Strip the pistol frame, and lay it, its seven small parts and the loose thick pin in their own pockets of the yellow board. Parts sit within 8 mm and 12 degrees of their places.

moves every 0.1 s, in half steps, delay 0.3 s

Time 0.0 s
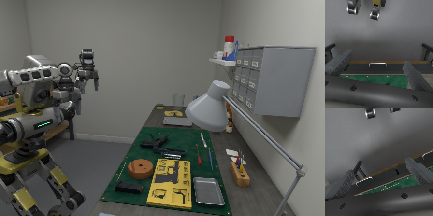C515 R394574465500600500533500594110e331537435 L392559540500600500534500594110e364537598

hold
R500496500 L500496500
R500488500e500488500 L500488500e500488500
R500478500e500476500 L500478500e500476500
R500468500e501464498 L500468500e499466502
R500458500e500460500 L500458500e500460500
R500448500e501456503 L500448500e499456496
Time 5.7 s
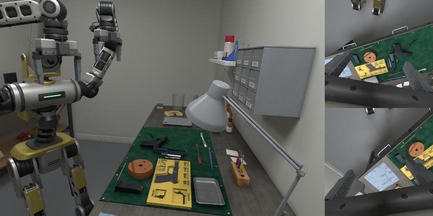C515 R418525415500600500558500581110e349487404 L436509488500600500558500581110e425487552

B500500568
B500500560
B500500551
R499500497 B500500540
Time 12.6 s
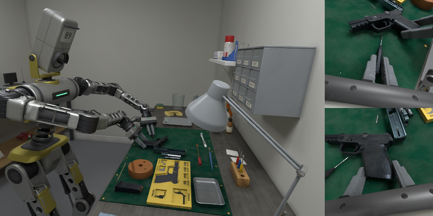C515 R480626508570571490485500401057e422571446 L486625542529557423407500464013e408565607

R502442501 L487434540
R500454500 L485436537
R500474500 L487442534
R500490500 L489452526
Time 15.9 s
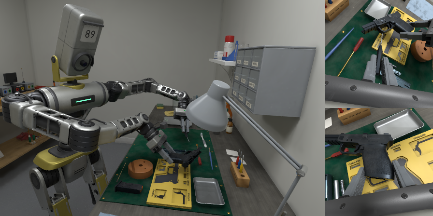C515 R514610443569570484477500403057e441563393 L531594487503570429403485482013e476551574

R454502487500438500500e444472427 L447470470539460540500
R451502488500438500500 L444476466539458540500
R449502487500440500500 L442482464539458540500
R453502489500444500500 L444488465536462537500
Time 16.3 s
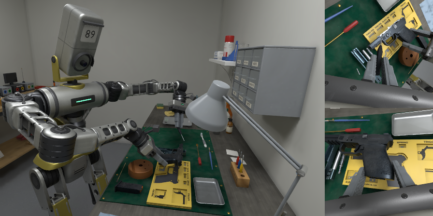C515 R504610441569570515522500402057e430561374 L521587481497587451420469450013e482554568

R457502490500448500500 L449492468533468534500
R461502489500452500500 L451496471529470533500
R465508486500458500500e476484484 L453496470528470530500e528498440
R466512487500460500500e471538480 L454496468528470528500e524492447
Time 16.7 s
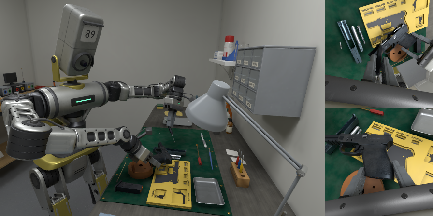C515 R493611438556571543561500421057e419552362 L509583473483595473447468421013e494557553

R471518492500464500500e470568482 L451496465530470531500e522488446
R482526496501478498500e480562491 L442494460532466536500e520486446
R494526498501492498500e492536497 L442502460534464537500e515494444
R498514499 L447520463532466532500
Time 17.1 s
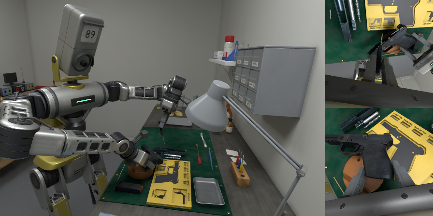C515 R486613436540571558582500443057e414550358 L499582467466593487473477407013e501557541

L461536472523476525500
L479544487513488513500
L495536496503496503500
L500518500
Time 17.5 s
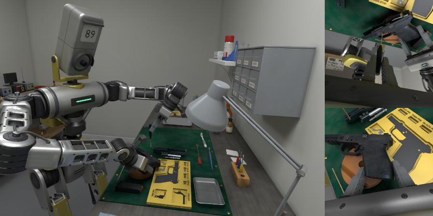C515 R484617435537571561586500449057e411558357 L487584458446584497500497400013e504556529

hold
L500500500
L500500500
L500502500
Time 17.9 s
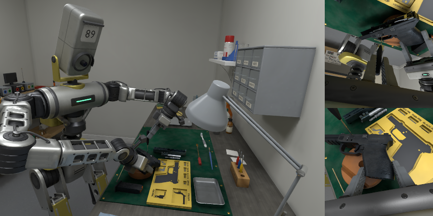C515 R484617435537571561586500449057e411558357 L486590457443582498503500400013e504559528

L501506498
L499508497
L499508497
L500506500
hold
L500502500
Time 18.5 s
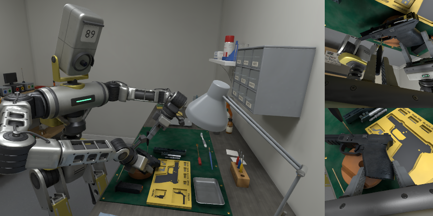C515 R484617435537571561586500449057e411558357 L486591457443582498503500400013e504560528

hold
hold
L500504500
L500508500
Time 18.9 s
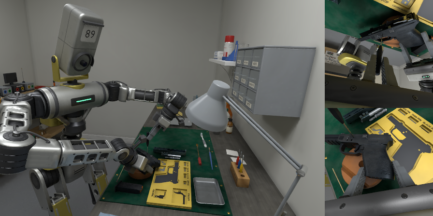C515 R484617435536571561586500449057e411558357 L486592457443582498503499400013e504560528

L500512500
L500516500
L500520500
L500522500
L498520499
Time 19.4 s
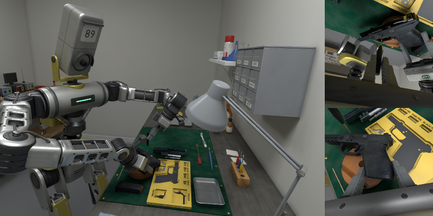C515 R484617435536571560586500448057e411558357 L486592457442582498503499400013e504560528

L500512500
R500500500500500500500 L500510500
hold
hold
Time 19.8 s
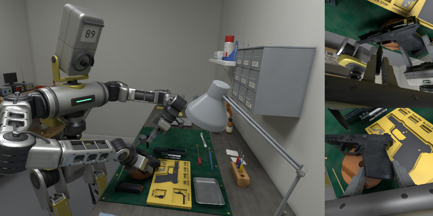C515 R484617435536571561586500449057e411558357 L486595457443582498503500400013e504561528

hold
L500486500
L500472500
L503464492
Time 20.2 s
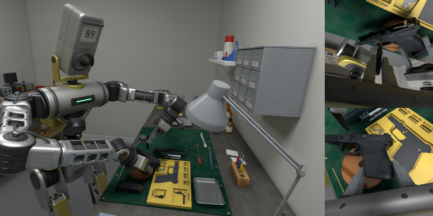C515 R484617435536571561586500449057e411558357 L486596457443582498503500400013e504562528

L508466482
L526476454
L538490430
R500500500 L535506434
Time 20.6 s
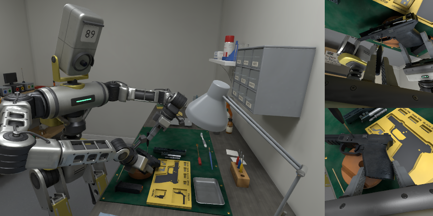C515 R484617435536571561586500449057e411558357 L486591456443582498503500400013e504560527

L524514453
L514512477
hold
hold
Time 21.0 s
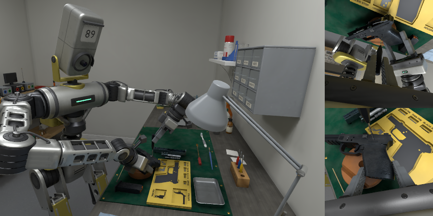C515 R484617435536571561586500449057e411558357 L493590444443582498503500400012e506558514

hold
hold
L500504500
L500508500
L500508500
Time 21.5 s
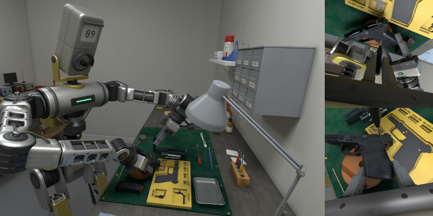C515 R484617435536571561586500449057e411558357 L494591442443582498503500400012e506559511

L500506500
hold
hold
hold
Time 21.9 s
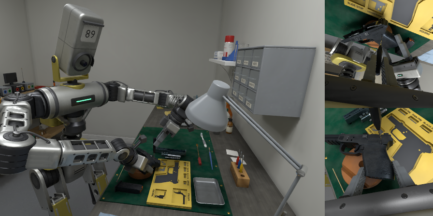C515 R484617435536571561586500449057e411558357 L494592442443582498503500400012e506559511

L502500501
hold
L503502499
hold
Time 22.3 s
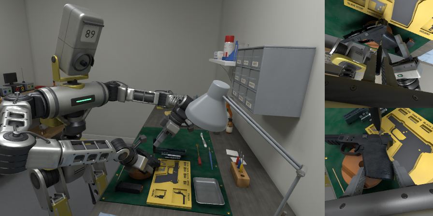C515 R484617435536571561586500449057e411558357 L494592442443582498503500400012e506559511

hold
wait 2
L499502502
L497502501
hold
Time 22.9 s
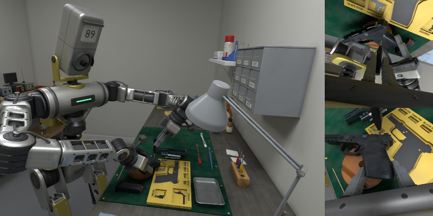C515 R484617435536571561586500449057e411558357 L495592442443582498503500400012e506559511

hold
hold
L498504499
L498508499
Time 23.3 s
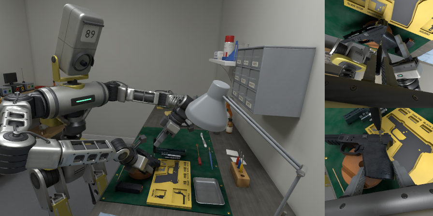C515 R484617435536571561586500449057e411558357 L494592442443582498503499400012e506559511

L498512499
L500518500
L500520500
L498520499
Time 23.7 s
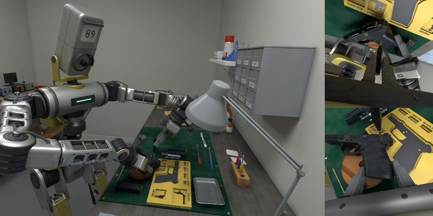C515 R484617435536571561586500449057e411558357 L494592442443582498503499400012e506559511

L498514499
L498512499
L500510500
hold
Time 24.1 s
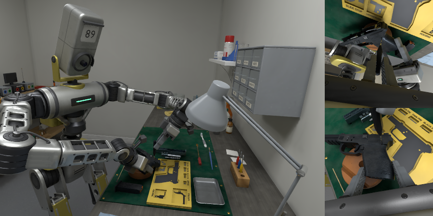C515 R484617435536571561586500449057e411558357 L494595442443582498503500400012e506561511

hold
hold
L500484500
L502466501
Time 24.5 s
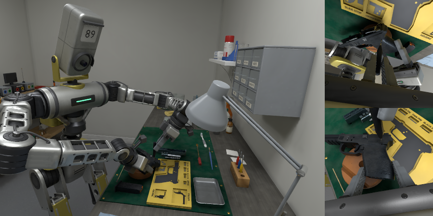C515 R484617435536571561586500449057e411558357 L494597442443582498503500400012e506561512

L508452507e504472501
L516452520499502497500e504456518
L530460554492508491500
L539474587483516482500
L527504604472528470500
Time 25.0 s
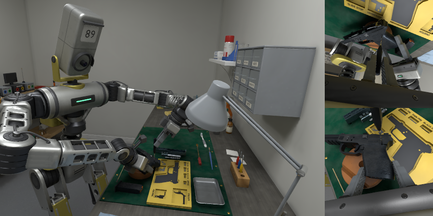C515 R484617435536571561586500449057e411558357 L495591442443582498503500400012e506558512

L507530606466536461500
L495542604465538461500
L496544602463538460500
L496542602463538460500
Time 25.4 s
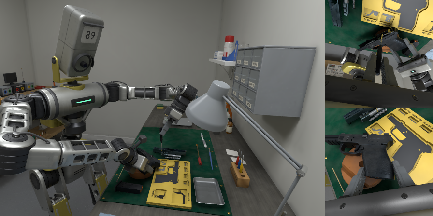C515 R484617435536571561586500449057e411559357 L501586458454589494490488401012e505553529

L493540603463538458500
L491538602463538458500
L492536601463538458500
L494532595465536461500
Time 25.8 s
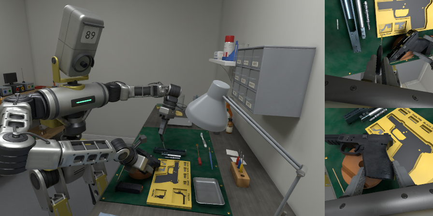C515 R484617435536571561586500449057e411559357 L500595480479595478458470414012e490555560

L494530589468532464500
L495528585470530465500
L496526583470530465500
L493526584470532465500
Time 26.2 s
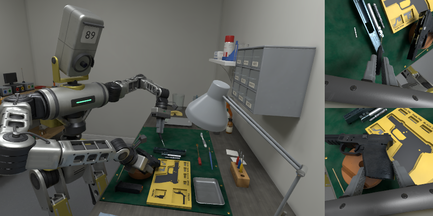C515 R484617435536571561586500449057e411559357 L498603501498590456428468439012e457544583

L490528587470534465500
L487532589468536462500
L487546582470534465500
L489560570475528468500e481578494
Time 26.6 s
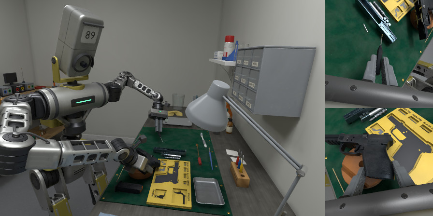C515 R484617435536571561586500449057e411559357 L497609519508576436410478463012e433543588

L492560544485518480500
L496550518494508492518
L499530502
hold
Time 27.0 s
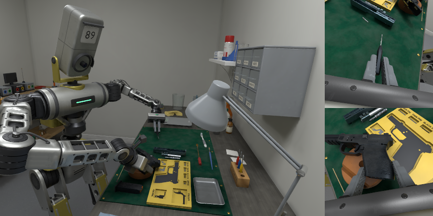C515 R484617435536571561586500449057e411559357 L494618536509558419401497487012e423558587

L500502500
hold
hold
R501476498501500498500 L504474495504498501484
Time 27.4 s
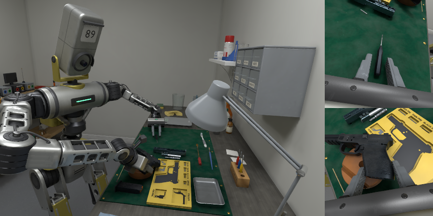C515 R484617435536571561586500449057e411558357 L494625538508555417400500490030e425563587

R502450494501498492500 L509452486507492504500
R511440478499492470500 L520460466520478515500
R519450462499486451500 L532482448532464523500
R523462457499484445500 L535494438536460525500e554428503
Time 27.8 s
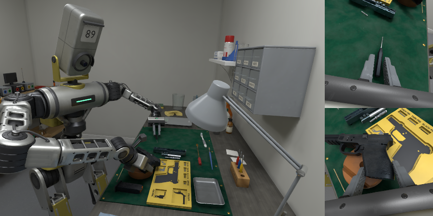C515 R485614435537570561586499449057e411558357 L494622538508557418401499489014e424562587

R522472459499486445500 L535498440535462522500e570432498
R519476462499486447500 L531500445531462521500e583438490
R516478463498486449500 L528500448529464520500e592442482
R516478463498488449500 L526498448529464520500e599464474
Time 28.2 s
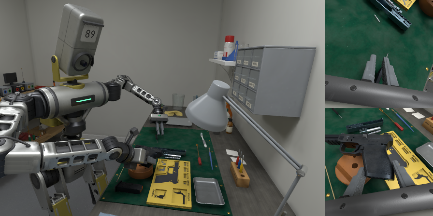C515 R488604428552556565585470458057e402560352 L501618527516576436407489464014e430548588

R515486467499488451500 L526500448530464523500
R515496469498488455500 L530500449532462523500
R510506476499492466500 L533498446535458522500
R506514489499496483500 L534496442537456523500
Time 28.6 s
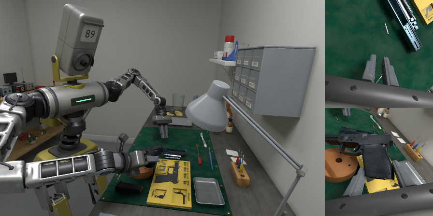C515 R492600420563535570572439465057e393573352 L507618515516590459421487440014e449537585

R501514498 L530494442535458522500
L523494449531464521500
L513496466523476514500
R499500502 L504498487511490506500
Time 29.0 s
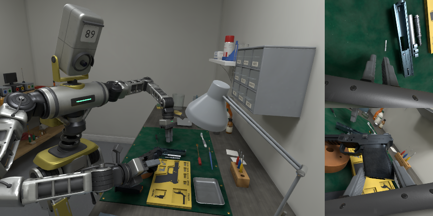C515 R494602416565523573560427469057e389587357 L514617503508599487444493417014e473549576

hold
L499500502
hold
R500498500 L500510500
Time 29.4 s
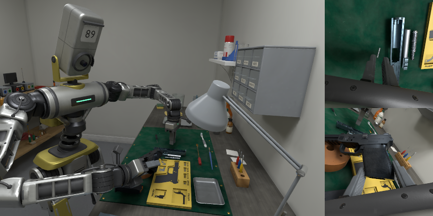C515 R494602416565523573560426469057e388587357 L516617497500600500457500410014e487559563

L497526501
L497540501
L498544499
L500540500
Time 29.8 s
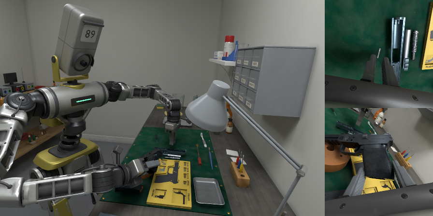C515 R494602416565523573561426469057e389587357 L516618498500600500457500410014e487559563

L500528500
L500516500
hold
hold
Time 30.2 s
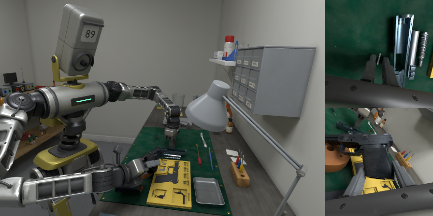C515 R494602416565523573561426469057e389587357 L516627498500600500457500410014e487561563

L500502500499500502486
hold
hold
hold
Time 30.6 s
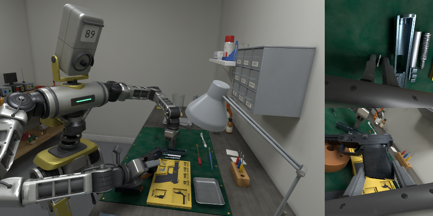C515 R494602416565523573560426470057e389587357 L516628498500600500457500410014e487562563

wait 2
L497474501
L501444498500502500500
L506428487501512498500
L509434472500526500500
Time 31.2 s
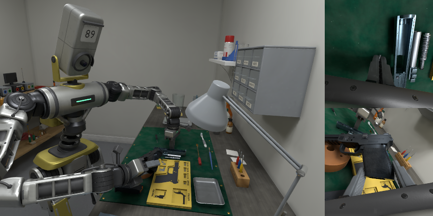C515 R494602416565523573561426469057e389587357 L516627498500600500457500410003e487562563

L518458451500544500500
L525484437500560500500e540514442
L526498429500566500500
L526498429500568500500
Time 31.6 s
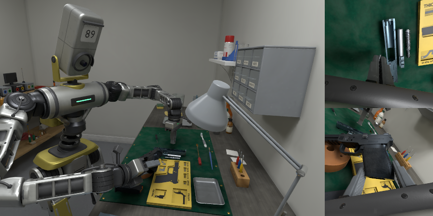C515 R494602416565523573561426469057e389587357 L517615495500600500449500414003e488560561

L526498429500568500500
L528500429500568500500
L528500429499568497500
L525506432499566497500
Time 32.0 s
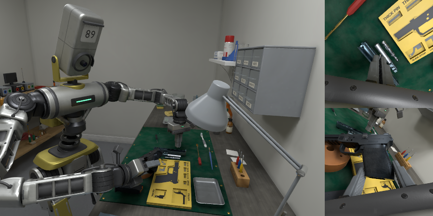C515 R494602416565523573561426469057e389587357 L523612479500600500412500452003e497564548

L521530444500554500500
L515554461500538500500
L507558479498520499500
L502546494498508499510
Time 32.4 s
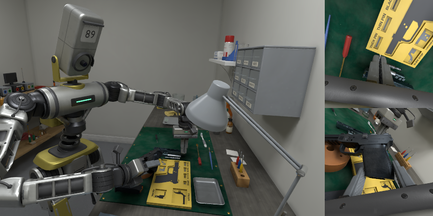C515 R494602416565523573561426469057e389587357 L528613466500600500400500493003e502565533

L500526500
hold
hold
hold
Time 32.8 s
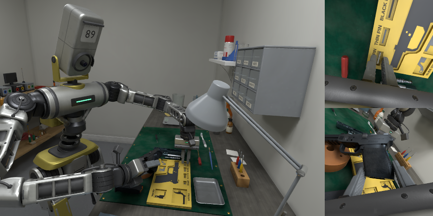C515 R494602416565523573561426470057e389587357 L530624460500600500401500512013e503570527

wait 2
L499474497498502499500
L496450494494506498503
L485440482478518497500
L474446470464530494500
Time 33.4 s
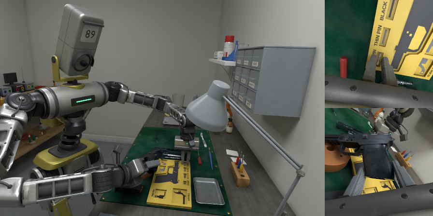C515 R494602416565523573561426469057e389587357 L530625460500600500401500512013e503570527

L468454464456538494500
L466464463454540493500
L466468463454540493500
L466466463453538495500
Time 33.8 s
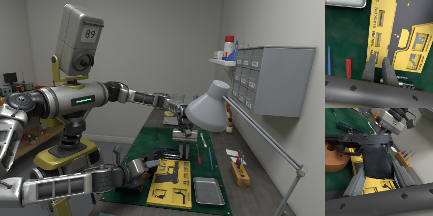C515 R494602416565523573561426469057e389587357 L527614457502599485403505524016e502567532

L463466465453538495500
L463466466454540493500
L463464466454540493500
L463464466454540493500
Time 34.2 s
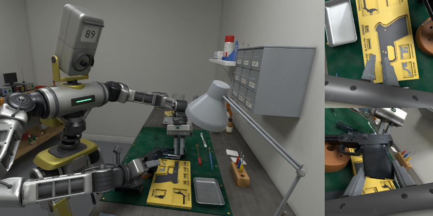C515 R494602416565523573561426469057e389587357 L520606449498588453414522546016e498568542

L459464465454540493500
L460468463456538494500
L463486458468528496500
L470504456480516497500
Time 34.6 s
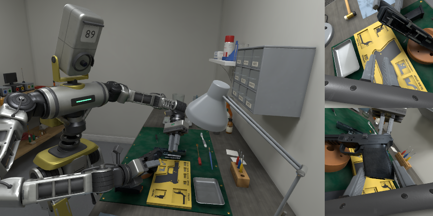C515 R494602416565523573561426469057e389587357 L512598441484568428431545557016e495572547

L482508471
L495504490498502499500
hold
hold
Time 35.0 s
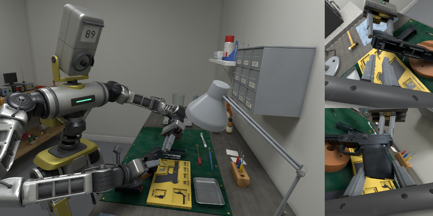C515 R494602416565523573561426469057e389587357 L505595433471550418445561557016e494578544

L497506491
L492512478
L490514473
L494514475
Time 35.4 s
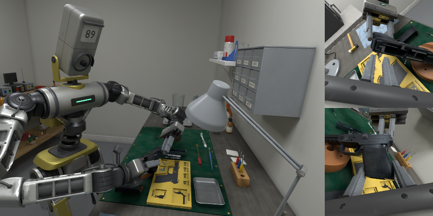C515 R494602416565523573561426470057e389587357 L504595431470549418446562557016e494579543

L492512478
L493510483
hold
hold
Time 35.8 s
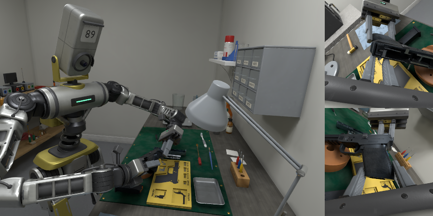C515 R494602416565523573561426469057e389587357 L502598426470549418446562557016e495581539

hold
L500500500500502500484
hold
hold
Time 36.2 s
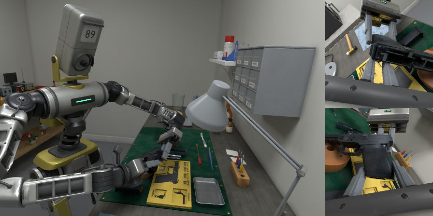C515 R494602416565523573561426469057e389587357 L502599424470549418446562557016e495582537

hold
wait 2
L506504500
L512510502
L518514502500498500500
